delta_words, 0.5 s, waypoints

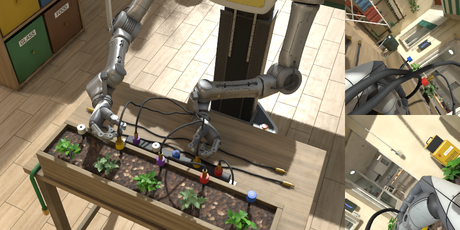R -151 909 786, 76 0 -65, -65 3 -76, 0, tips 19 44 122, 19 59 124, 7 47 77, -11 44 68. L 86 1009 792, -52 1 -86, -86 -3 52, 0, tips 18 -43 123, 20 -60 124, 7 -47 78, -11 -43 70. Base. Camera 1097, 1 72 69, 100 -1 0

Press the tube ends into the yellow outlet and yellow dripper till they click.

R left 5 down 27 near 1 tipaway 0 open 1t505535478i508467474m500500494r500501494 L right 3 down 21 near 1 tipaway 0 open 1t501490495i502510495m500500497r500499498 B500500500
